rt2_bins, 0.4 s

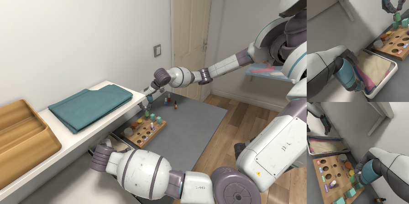R 788 25 169, 4 1 -100, 98 21 4, 3, tips 22 44 153, 30 65 154, 5 71 155. L 885 376 95, 15 -14 -98, -71 67 -20, 74, tips 21 -10 153, 30 -105 155, 5 -105 154. Base. Camera 474 752 755, 27 -78 -57, -96 -27 -9

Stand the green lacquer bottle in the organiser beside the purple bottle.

0 114 184 111 128 128 120 255 128 128 128 128 128 128 128 128 128 128 128 128 128 128 128 95 128 128 128 128 128 128 128 128 128 128 128 128
